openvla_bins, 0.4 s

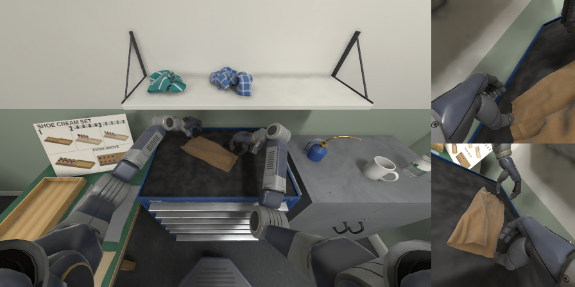R 103 34 715, -15 62 77, -73 -59 33, 29, tips 15 24 124, 21 69 125, 4 69 125, -12 69 121, -28 71 109. L -108 -60 795, 13 50 86, -57 75 -35, 50, tips 15 -15 124, 21 -79 125, 4 -79 126, -12 -80 121, -28 -82 109. Base. Head 0 46. Camera 1549, 0 -70 -72

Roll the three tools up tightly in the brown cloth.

128 128 129 128 128 128 77 128 128 128 128 128 128 128 128 128 128 128 128 128 128 128 128 128 130 128 128 128 132 128 128 128 128 128 128 128 128 128 128 128 128 128 128 128 129 128 128 128 128
